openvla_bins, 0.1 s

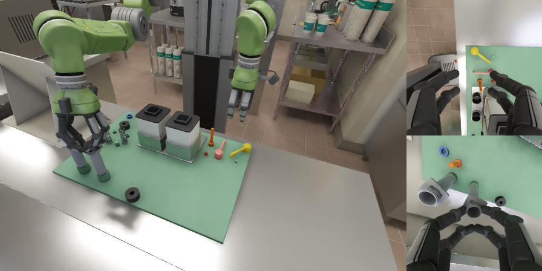R -299 26 525, -4 90 43, 100 3 3, 22, tips 18 -19 146, 18 19 146, -18 6 141, -18 -6 141. L 118 -81 663, -4 76 64, -37 59 -72, 55, tips 18 36 147, 18 -35 146, -18 -36 146, -18 35 146. Base. Camera 1353, 4 -76 -64

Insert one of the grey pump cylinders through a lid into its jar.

128 123 124 128 128 128 14 128 127 128 128 130 129 128 129 129 128 127 129 128 128 128 128 128 128 112 128 128 128 128 128 128 128 128 128 128 128 128 128 128 128
